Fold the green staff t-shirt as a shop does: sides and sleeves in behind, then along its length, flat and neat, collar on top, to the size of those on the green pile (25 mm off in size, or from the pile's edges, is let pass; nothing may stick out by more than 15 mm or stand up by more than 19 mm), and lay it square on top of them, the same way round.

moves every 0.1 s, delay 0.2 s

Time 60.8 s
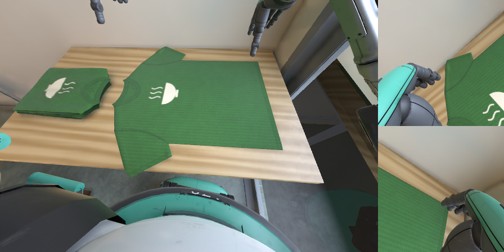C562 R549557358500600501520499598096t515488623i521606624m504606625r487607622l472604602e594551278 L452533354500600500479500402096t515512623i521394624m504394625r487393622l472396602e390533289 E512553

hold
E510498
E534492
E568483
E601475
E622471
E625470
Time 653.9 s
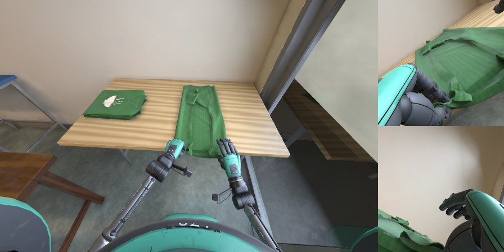C548 R536632331478536591493407535083t515497624i521596626m504596626r487596622l472597606e568602206 L493639334522590536480541411000t515464625i521448626m504448626r488452622l472451609e431604223 E503546

R500502499t500506500r500496500l500496502
R500502499t500506500i500496500m500495500r500494500l500495502
R500502499499501500500t499506500i500496500m500495500r500494500l500494501
R500503500t499506500i500496500m500495500r500495500l500495501
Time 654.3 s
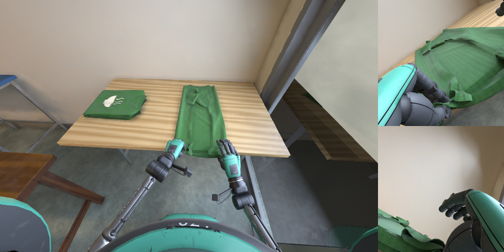C548 R536633331478536591493407535072t516504624i521591626m504591626r487592622l473592608e568602207 L493639334522590536480541411000t515464625i521448626m504448626r488452622l472451609e431604223 E503546

Rt500505500i500496500m500495500r500495500l500495500
R501502499t500505500i500496500m500495500r500495500l499496500
R501502499t500505500i500496500m500495500r500495500l500496500
R501503499499500500500t500504500i500496500m500495500r500495500l500496500
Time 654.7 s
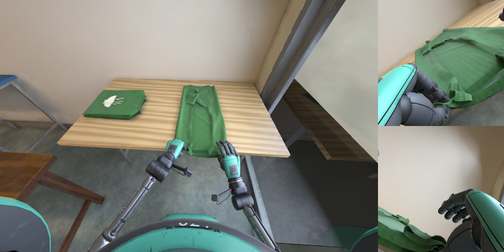C548 R536634331479537591493407536060t515510624i521586626m504584626r488585621l473584609e567602206 L493639334523590536480541411000t515464625i521448626m504448626r488452622l472451609e431604223 E503546

R500502500t500504500i500496500m500495500r500495500l500496500
R500502500t500504500i500496500m500495500r500495500l500496500
R500502499t500504500i500495500m500494500r500495500l500496500
R500503499499500500500t500504500i500495500m500494500r500495500l500496500
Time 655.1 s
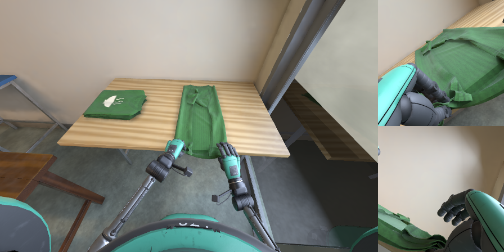C548 R537635330479538590493407537049t515515624i521581626m504578626r488579621l473579609e567602207 L493639334522590536480541411000t515464625i521448626m504448626r488452622l472451609e431604223 E503546

R500503499t500504500i500495500m500494500r500495500l500496500
R500502500t500504500i500495500m500494500r500495500l500496500
R500502499t500504500i500494500m500494500r500495500l500496500
R500502499t500504500i500494500m500494500r500495500l500495500
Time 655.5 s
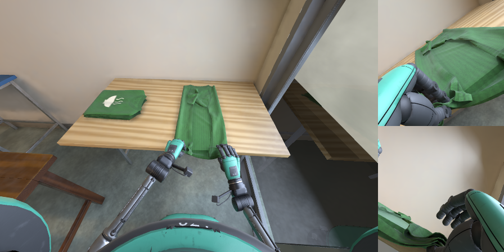C548 R537636330479538590493408538038t515520624i521575626m504571626r488573621l473574609e567602207 L493639334522590536480541411000t515464625i521448626m504448626r488452622l472451609e431604223 E503546

R500503499499500499500t500504500i500494500m500494500r500495500l500495500
R500503500t500504500i500494500m500494500r500495500l500495500
Rt500504500i501494500m500494500r500495500l500495500
R501502499t500504500i501494500m500494500r500495500l500495500
